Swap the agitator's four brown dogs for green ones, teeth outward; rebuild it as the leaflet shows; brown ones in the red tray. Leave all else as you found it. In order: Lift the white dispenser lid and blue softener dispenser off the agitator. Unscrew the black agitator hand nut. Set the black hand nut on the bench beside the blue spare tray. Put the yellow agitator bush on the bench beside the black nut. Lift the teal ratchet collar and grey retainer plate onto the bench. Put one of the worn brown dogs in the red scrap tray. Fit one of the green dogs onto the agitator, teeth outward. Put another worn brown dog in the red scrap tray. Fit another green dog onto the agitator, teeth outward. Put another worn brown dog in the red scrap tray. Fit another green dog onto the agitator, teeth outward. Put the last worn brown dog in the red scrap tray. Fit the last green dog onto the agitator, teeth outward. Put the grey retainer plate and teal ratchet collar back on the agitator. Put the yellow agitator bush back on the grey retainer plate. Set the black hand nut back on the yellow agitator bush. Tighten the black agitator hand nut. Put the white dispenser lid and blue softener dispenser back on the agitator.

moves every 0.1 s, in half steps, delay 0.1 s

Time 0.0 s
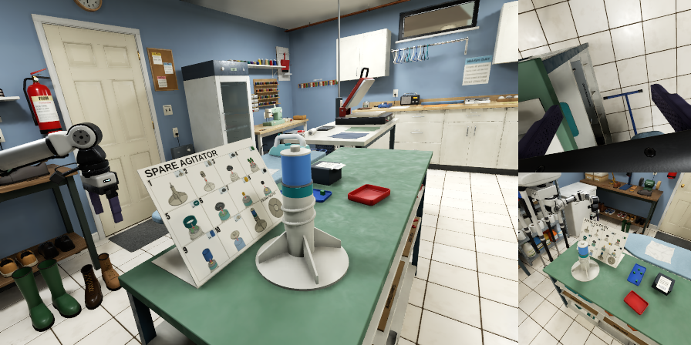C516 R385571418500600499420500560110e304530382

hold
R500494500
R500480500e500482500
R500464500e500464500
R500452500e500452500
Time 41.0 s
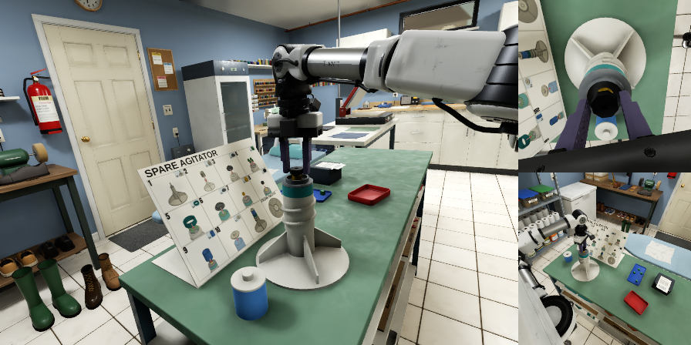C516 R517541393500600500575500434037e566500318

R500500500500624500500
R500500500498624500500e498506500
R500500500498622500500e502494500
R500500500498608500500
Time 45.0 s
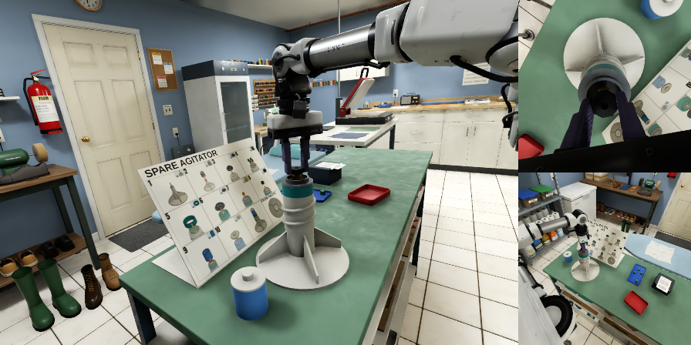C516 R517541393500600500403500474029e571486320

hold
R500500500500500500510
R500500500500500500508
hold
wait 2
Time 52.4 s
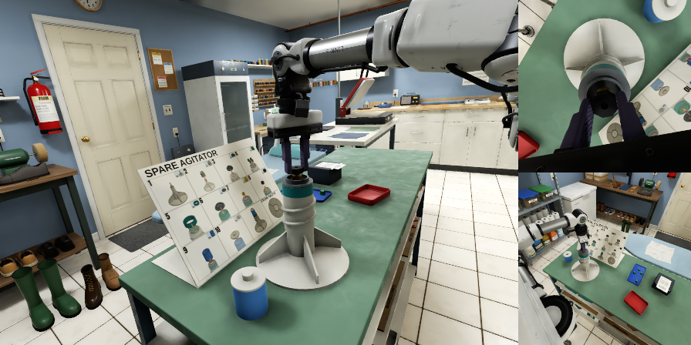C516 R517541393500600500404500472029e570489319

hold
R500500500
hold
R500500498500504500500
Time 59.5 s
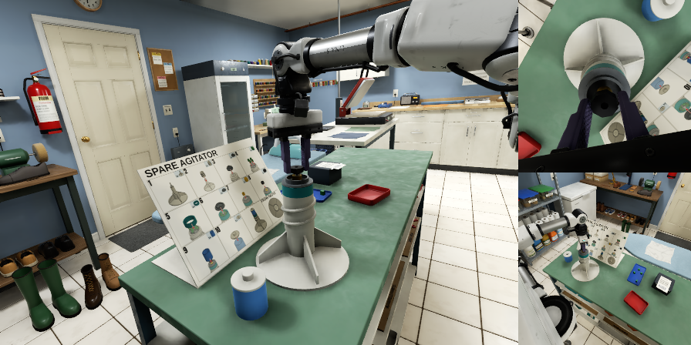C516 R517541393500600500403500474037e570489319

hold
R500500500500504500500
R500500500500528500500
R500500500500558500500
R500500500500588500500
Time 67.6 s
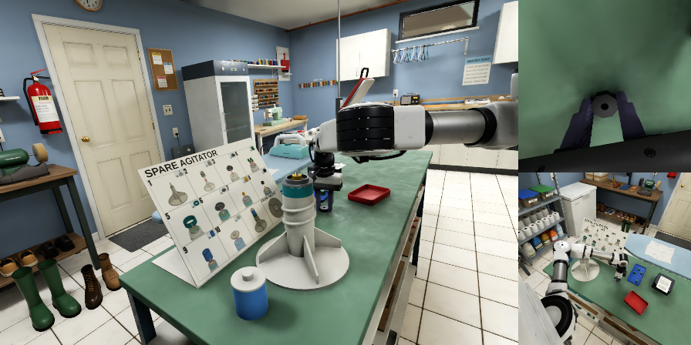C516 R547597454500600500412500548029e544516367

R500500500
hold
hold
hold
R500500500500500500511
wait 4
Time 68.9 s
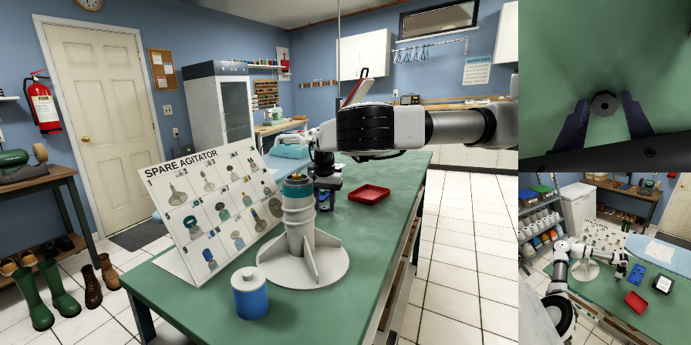C516 R547595454500600500412500548040e544515366

R500426500
R500400500
R500386500
R500378500
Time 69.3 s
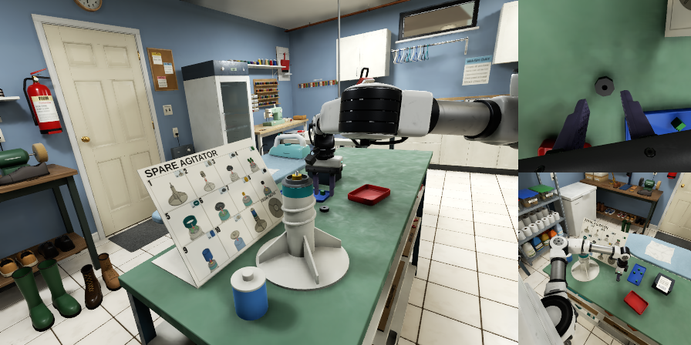C516 R547576454499600501412499548040e546505364

R500376500
R498378496e515448493
R495382488e515456489
R488390473498502498500e518458477
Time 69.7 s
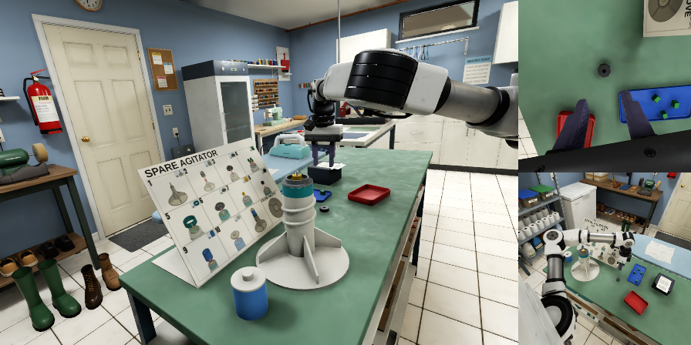C516 R547551453500600501412499548040e549494362

R475410450498504500500
R465434427500506500497
R454460407500508500500
R447476394500508500495
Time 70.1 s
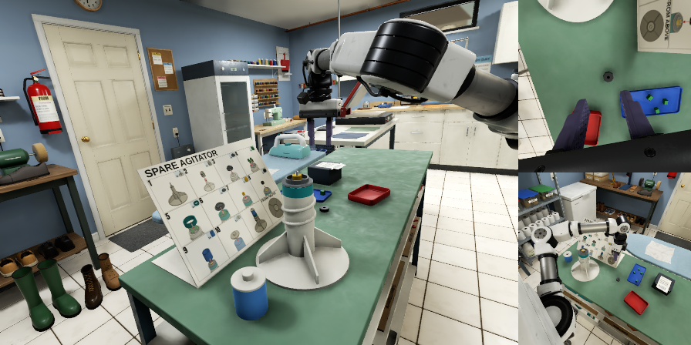C516 R540536440500600501414499552040e553489350

R445488388498508500500
R445490388498510500500
R445492388498510500500e527522424
R445492390500508500496
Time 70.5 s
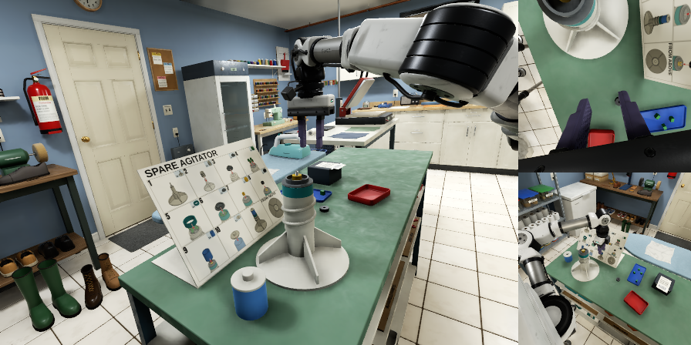C516 R530533419500600500418500557035e558490337

R447492392500508500500
R454496403498508500500
R463506423498506500500
R473520448
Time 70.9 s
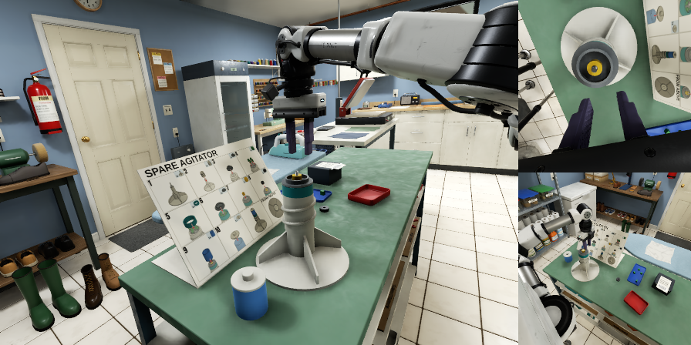C516 R519533397500600501421500562031e565495321

R484532471500502500500
R493532487
hold
hold
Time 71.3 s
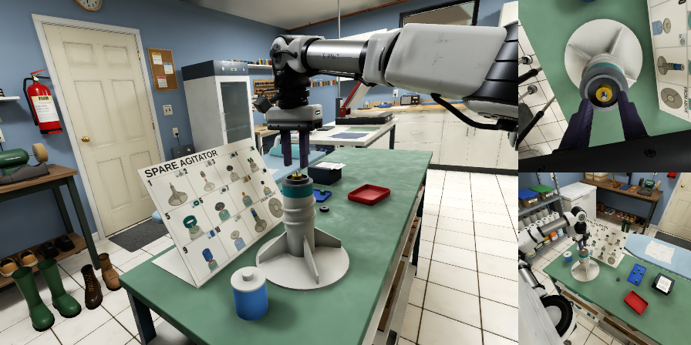C516 R517538393500600501422500562031e566499318

R502500502
hold
R500506500
R500516500
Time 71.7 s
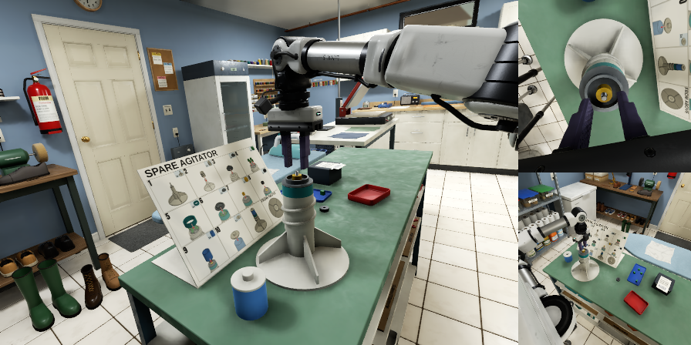C516 R517539393500600501422500562031e566499318

R502524500
R502524500
R500518500
R500510500
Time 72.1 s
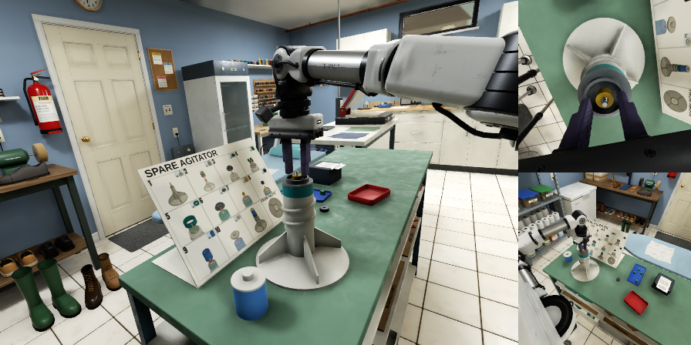C516 R517543393500600501422500562031e566501318

hold
hold
R500500500498500500487
hold
hold
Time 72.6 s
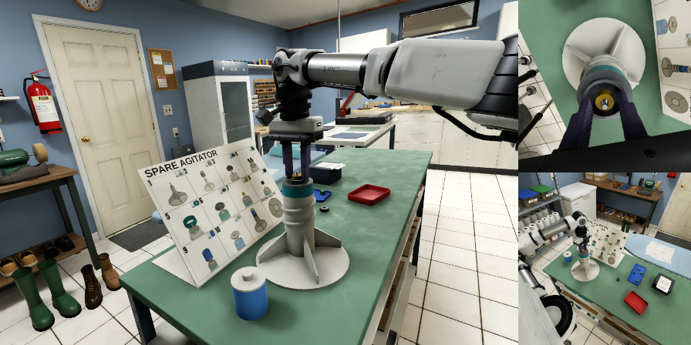C516 R517544393500600500422500562031e566501318

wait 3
R500500500500500500496
hold
hold
R500478500
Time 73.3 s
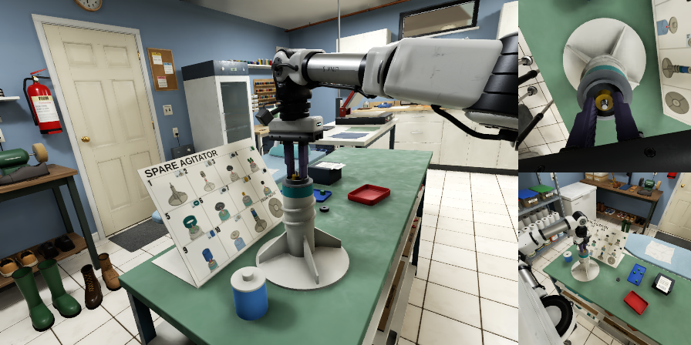C516 R517544393500600500422500562021e566501318

R500454500
R502428502
R506420506e501466516
R520432525
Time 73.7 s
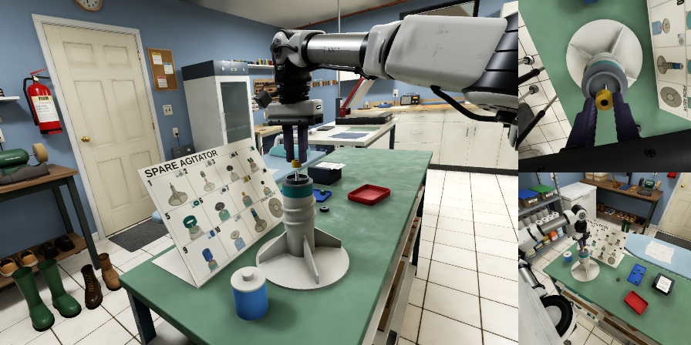C516 R518531393500600500422500562021e566494320

R535458544500500500500
R555480570
R570498589
R578520599
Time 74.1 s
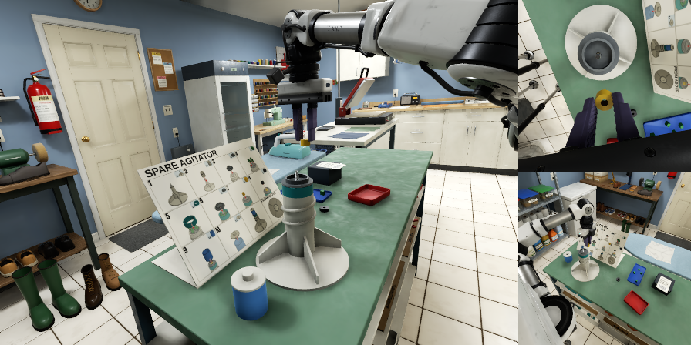C516 R526525404500600500422500562021e565490324

R576540599
R570564591
R563584580e467524544
R555598572e465534542
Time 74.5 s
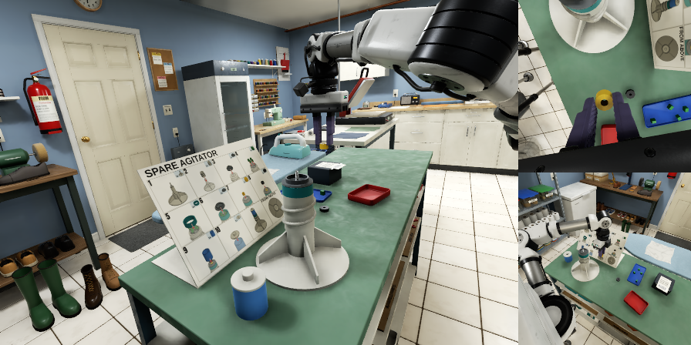C516 R543537425500600499422500562021e558490337

R552604568502500500500e465538548
R550606565
R552606564
R550604563502500500500
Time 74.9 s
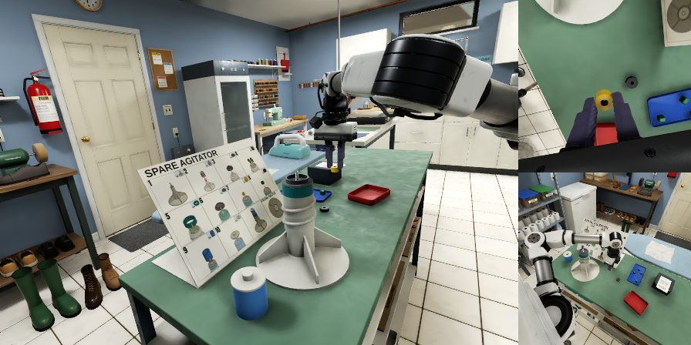C516 R554559439500600499422500562021e551497349

R550606563
R540608555
R531608542e480556557
R518596523e486556533
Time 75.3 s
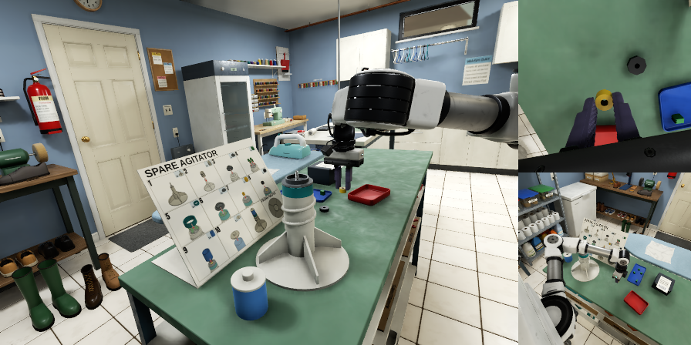C516 R563582450500600499422500562021e546507363

R509580511
R502558504
R500540502
R500522500
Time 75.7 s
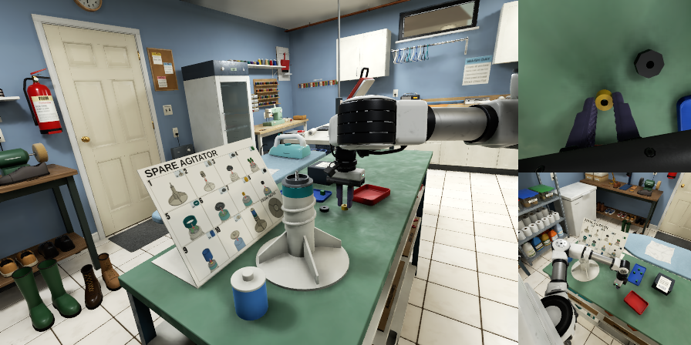C516 R564595452500600500422500562021e544514366

hold
R500502498500500500505
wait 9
R500500500
hold
hold
hold
R500500500500500500510
R500500500500500500509
hold
hold
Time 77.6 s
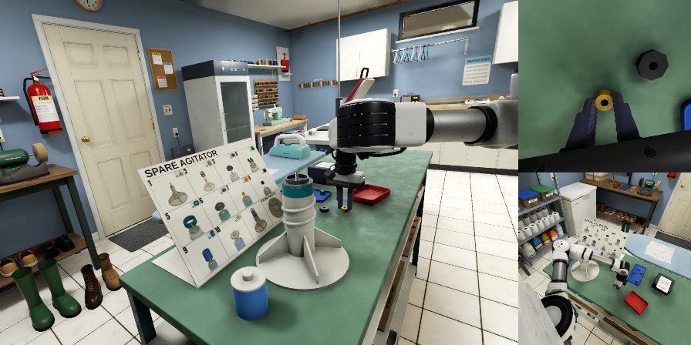C516 R564596452500600500422500562021e544514366

hold
hold
R498492500
R498474498
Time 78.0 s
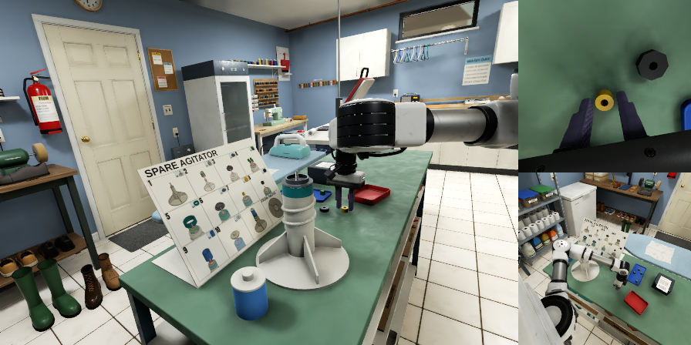C516 R564596452500600500422500562030e544514366

R495450492500500500504
R485420481
R474400466500500500512
R463394451
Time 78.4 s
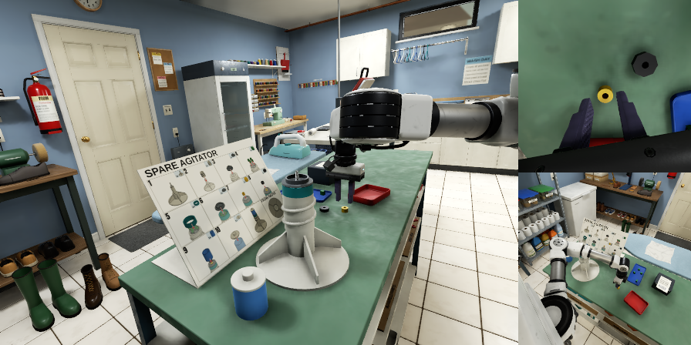C516 R562583449500600500422499562040e546506360

R454396439500500500508
R448396434e531458424
R446396434498498500508e531466430
R448396434
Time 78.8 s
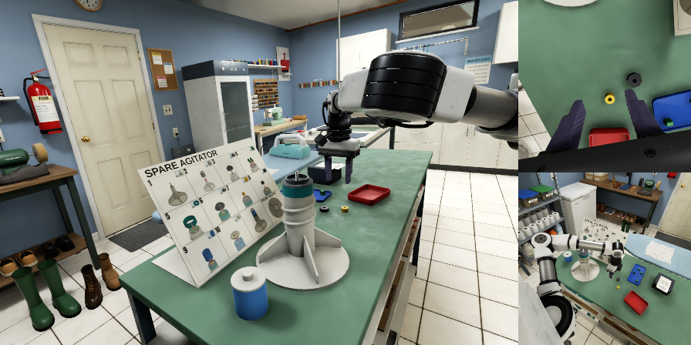C516 R552561437499600501422499562057e552497344

R446398432498498498508
R445402428
R439414424500498500509
R432432413
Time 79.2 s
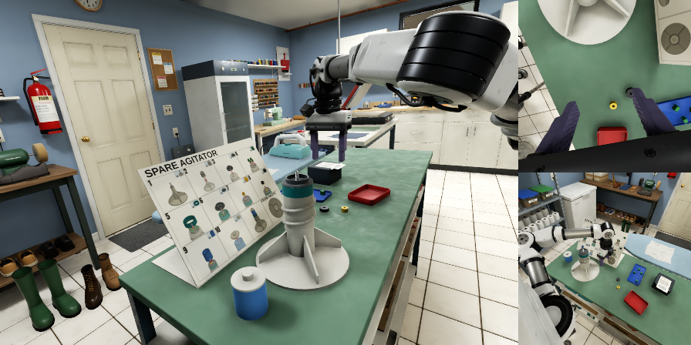C516 R541540422500600500421500561073e560490332

R424454405498498500508
R421476400498498500500e525514454
R426494407498498500504
R439510422
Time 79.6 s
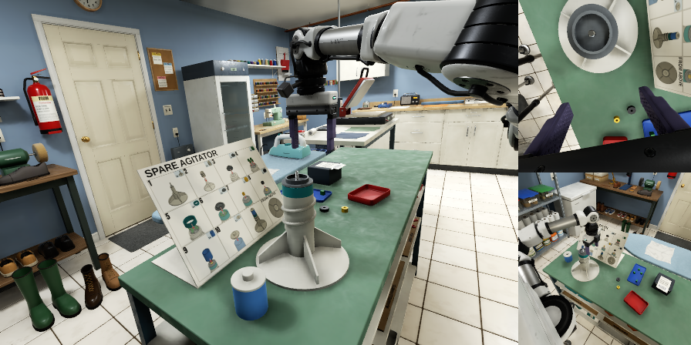C516 R525531403500600500420500560087e566492323

R456522445
R476534470
R489536487
R496522496
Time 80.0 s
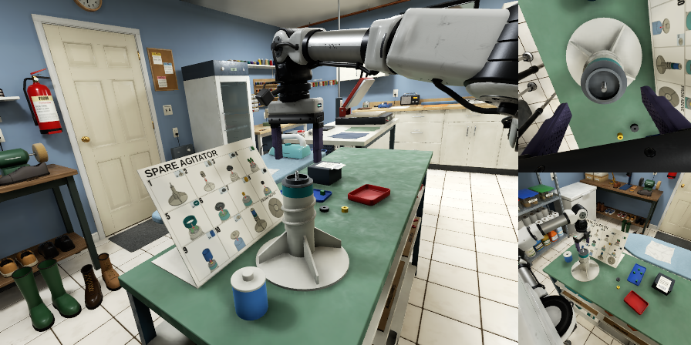C516 R517536393500600500420500560087e567496319

hold
hold
R500518500
R500538500
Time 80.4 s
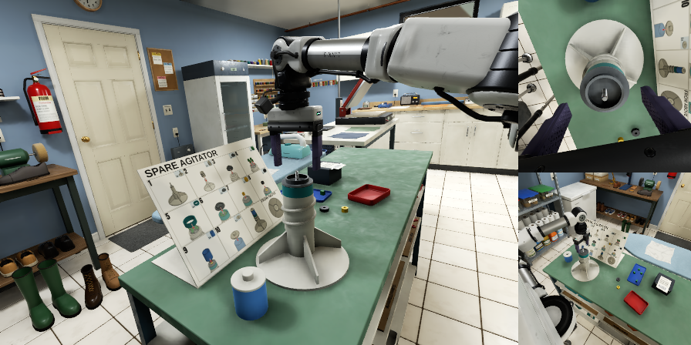C516 R517538393500600500420500560087e567497319

R500554500
R500556500
R500546500
R500530500
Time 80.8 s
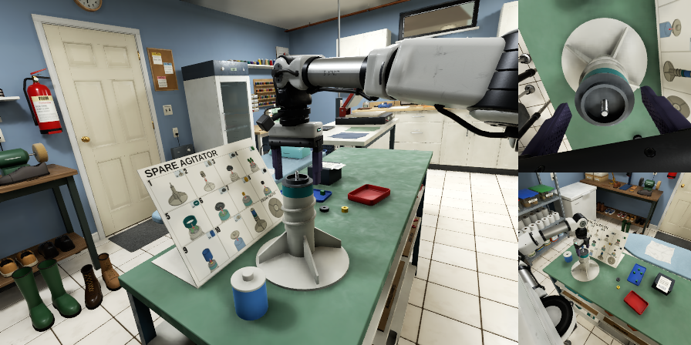C516 R517549392500600500420500560087e566502317

R500514500
hold
hold
R500500500502500500477
hold
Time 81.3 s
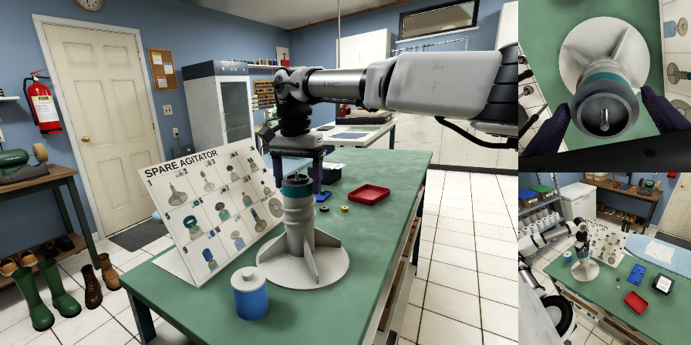C516 R517552392500600500420500560087e566503317

R500500500500500500500
hold
hold
hold
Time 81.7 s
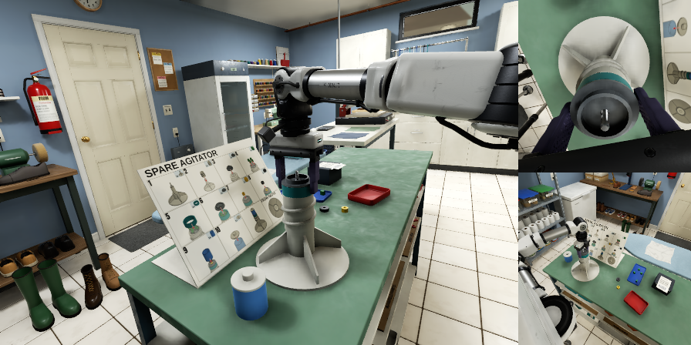C516 R517552392500600500420500560071e566503317

hold
R500500500500500500490
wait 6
R500482500
R500460500
R502436500
R504424502e501470510
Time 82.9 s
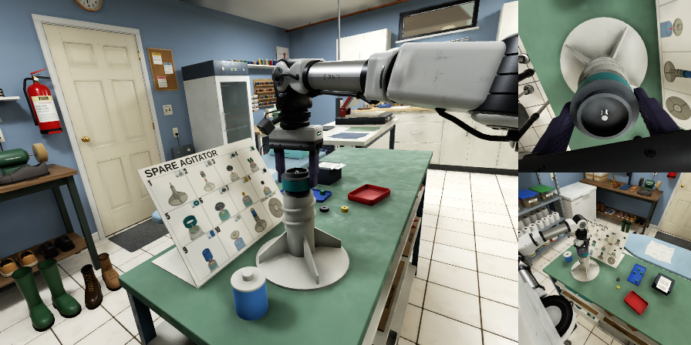C516 R517545392500600500420500560071e567499317

R511432513
R524454528
R541482549
R558504566
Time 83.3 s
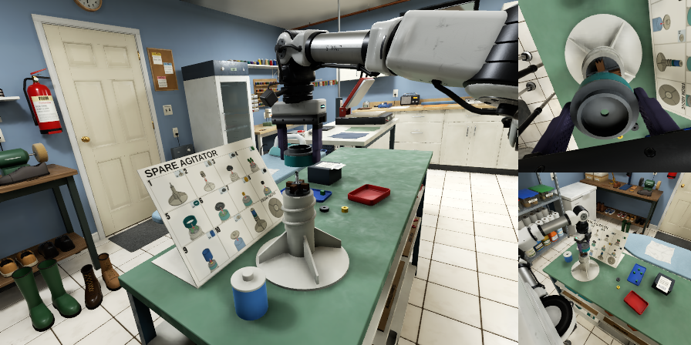C516 R522534398500600500420500560071e566494321

R571516579
R578520587
R580524590
R578532587e470498552
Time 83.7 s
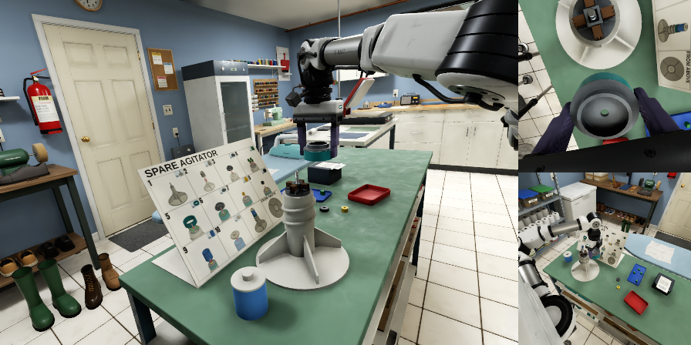C516 R538539415500600500420500560071e562491329

R569550577e469510550
R556570564
R537594543
R522610526
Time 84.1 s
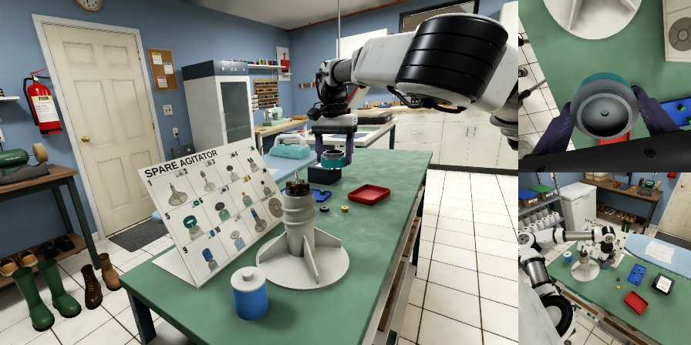C516 R550553429500600499420500560071e555494339

R509620511
R502620504
R500618500e484562503
R500614500
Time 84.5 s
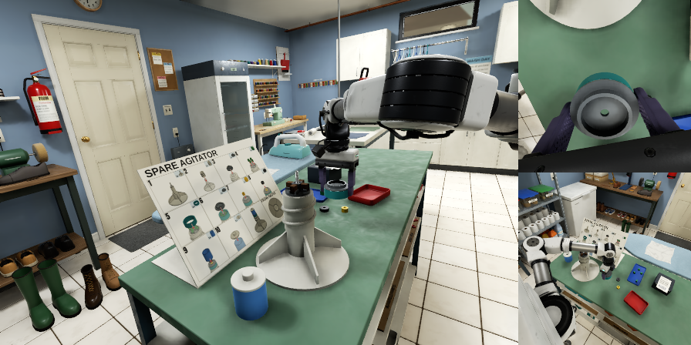C516 R551578430500600500420501560071e551505341

R500598500
R500578500
R500554500
R500534500
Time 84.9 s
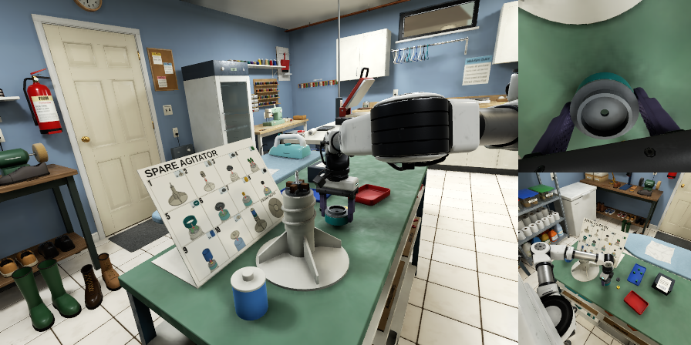C516 R551595430500600500420500560071e549514342

R498516500
hold
hold
R500500500
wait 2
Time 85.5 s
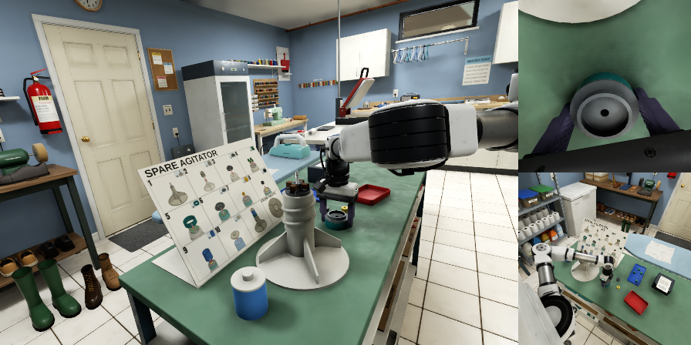C516 R551597430500600500420500560071e549515343

hold
R500500500500500500517
hold
hold
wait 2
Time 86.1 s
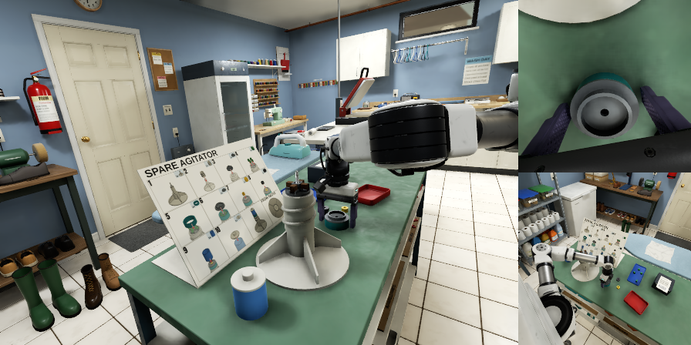C516 R551597430500600500420500560088e549515343

hold
R500494500
R500478500
R500454498
R500424498
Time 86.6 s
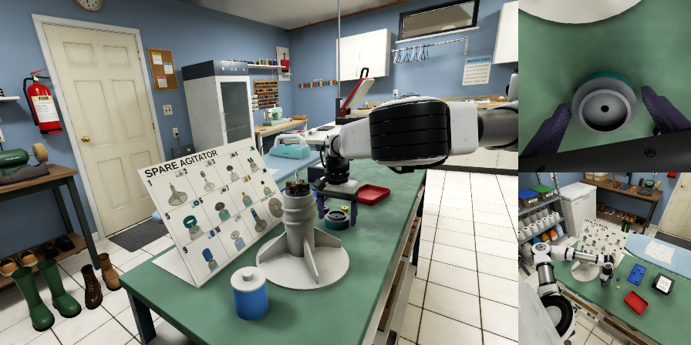C516 R551592430500600500420500560088e550513342

R500402498
R500386500
R500378500
R500376500e517446493
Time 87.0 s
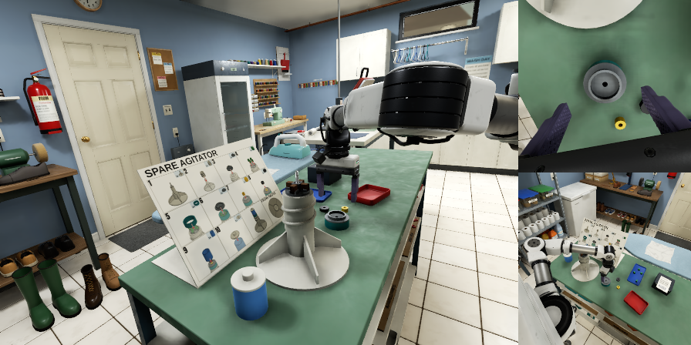C516 R551569430500600500420500560088e553501340

R496376496500500500496e518450493
R491380489e521452489
R480390477500500500485e523460482
R463410457500498500500
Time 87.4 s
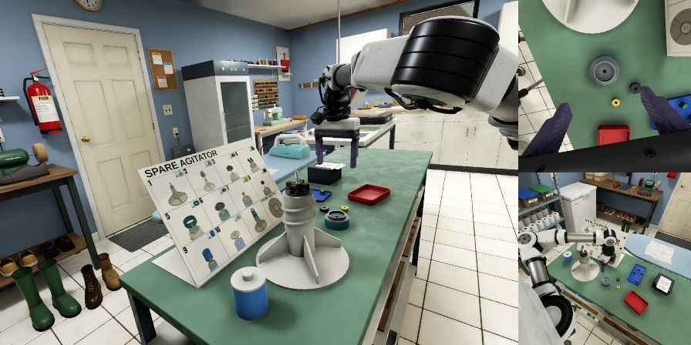C516 R549545428499600500420499560073e557491337

R444434438498498500484
R429458421498498498500
R420476410500498498482
R418486406500496500500
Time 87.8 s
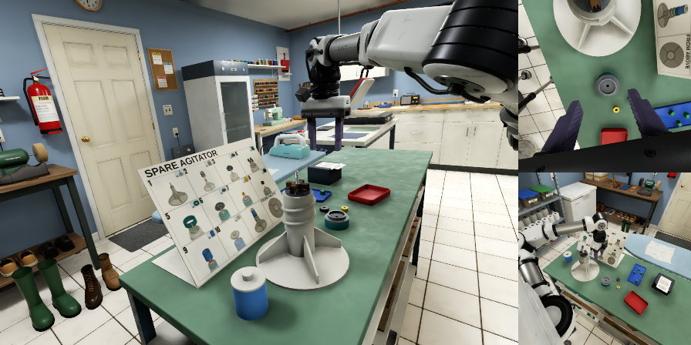C516 R535534413500600500419500559043e563490327

R420490406500496502484
R422490411e518518465
R429496419498498500492
R444510436
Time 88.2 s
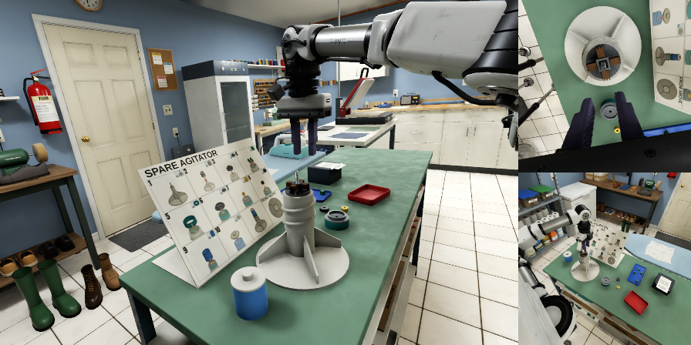C516 R519532394500600501418500557019e567494319

R463524457
R480534477
R491532491
R496520498
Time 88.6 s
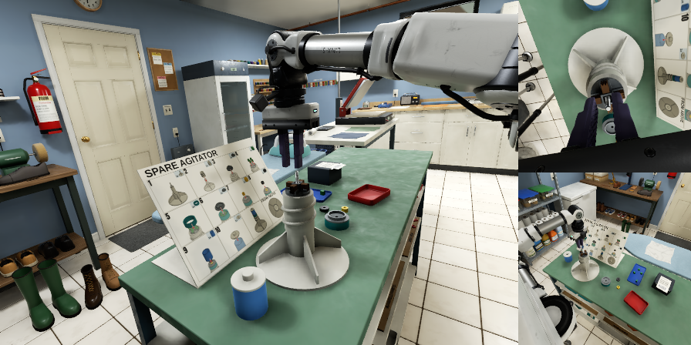C516 R514538388500600500418500557019e568497317

hold
hold
R502512500
R500528500500502500500
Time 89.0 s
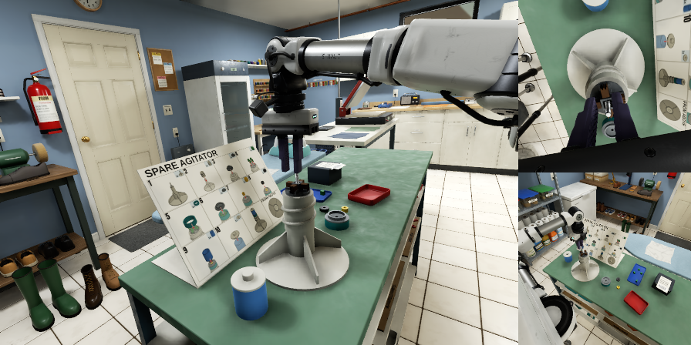C516 R514540388500600500418500557019e568498317

R500540500
R500540500
R500532500
R500522500
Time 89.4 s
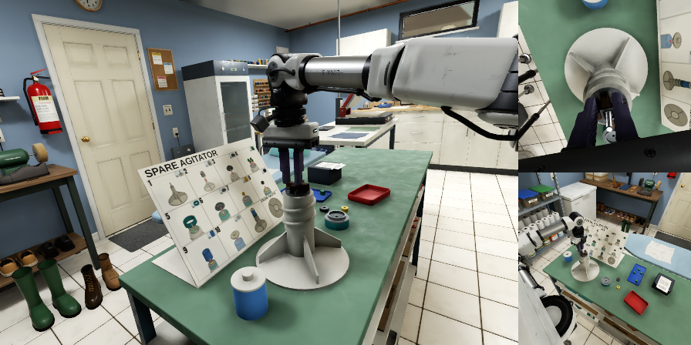C516 R514547388500600500418500558019e567501316

R500512500
hold
R500500500
R500500500500500500490
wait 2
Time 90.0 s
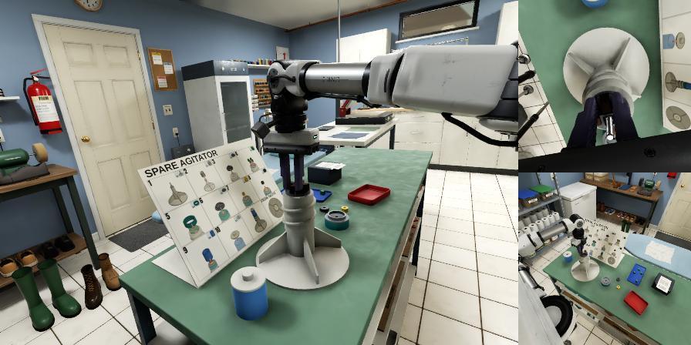C516 R514549388500600500418500558019e567502316

hold
hold
R500500500500500500497
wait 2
R500480500
R500458500
